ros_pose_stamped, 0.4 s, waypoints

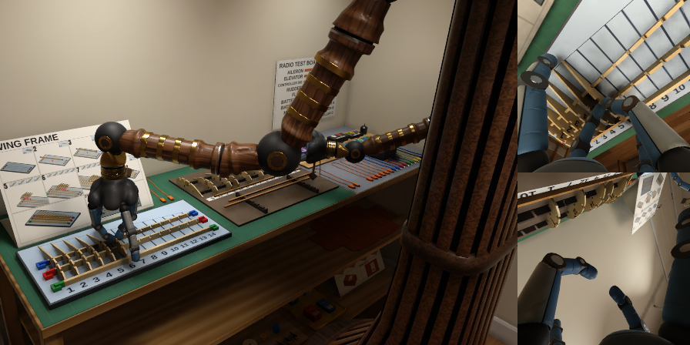R 608 -22 933, 76 65 4, -22 20 96, 37, tips 0 -29 163, 146 0 157, 0 28 163, -146 0 158. L 531 659 821, 2 4 -100, 0 -100 -4, 0, tips 0 8 177, 115 0 177, 0 -9 178, -116 0 176. Base. Camera -478 1077 1483, 67 -62 -40, -66 -75 5
right_pose: {position: {x: 0.6082, y: -0.0216, z: 0.9326}, orientation: {x: 0.191, y: 0.668, z: 0.602, w: 0.393}}
right_gripper: {position: 0.0371}
right_thumb: {thumb_x: 0.0000, thumb_y: -0.0287, thumb_z: 0.1632}
right_index: {index_x: 0.1461, index_y: -0.0001, index_z: 0.1573}
right_middle: {middle_x: 0.0001, middle_y: 0.0280, middle_z: 0.1632}
right_ring: {ring_x: -0.1459, ring_y: -0.0001, ring_z: 0.1576}
left_pose: {position: {x: 0.5307, y: 0.6595, z: 0.8211}, orientation: {x: -1.000, y: -0.001, z: -0.012, w: 0.022}}
left_gripper: {position: 0.0000}
left_thumb: {thumb_x: 0.0000, thumb_y: 0.0077, thumb_z: 0.1773}
left_index: {index_x: 0.1155, index_y: 0.0000, index_z: 0.1769}
left_middle: {middle_x: 0.0002, middle_y: -0.0086, middle_z: 0.1781}
left_ring: {ring_x: -0.1163, ring_y: 0.0002, ring_z: 0.1764}
base: {forward: 0.0000, left: 0.0000, turn_left: 0.000}

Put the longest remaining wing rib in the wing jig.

right_pose: {position: {x: 0.6081, y: -0.0218, z: 0.9326}, orientation: {x: 0.192, y: 0.667, z: 0.603, w: 0.393}}
right_gripper: {position: 0.0372}
right_index: {index_x: 0.1463, index_y: -0.0001, index_z: 0.1570}
right_middle: {middle_x: 0.0002, middle_y: 0.0281, middle_z: 0.1632}
right_ring: {ring_x: -0.1458, ring_y: -0.0001, ring_z: 0.1577}
left_pose: {position: {x: 0.5300, y: 0.6606, z: 0.8170}, orientation: {x: -1.000, y: -0.001, z: -0.012, w: 0.022}}
left_gripper: {position: 0.0004}
left_thumb: {thumb_x: 0.0000, thumb_y: -0.0205, thumb_z: 0.1547}
left_index: {index_x: 0.1151, index_y: 0.0000, index_z: 0.1771}
left_middle: {middle_x: -0.0006, middle_y: 0.0334, middle_z: 0.1411}
left_ring: {ring_x: -0.1164, ring_y: 0.0002, ring_z: 0.1763}
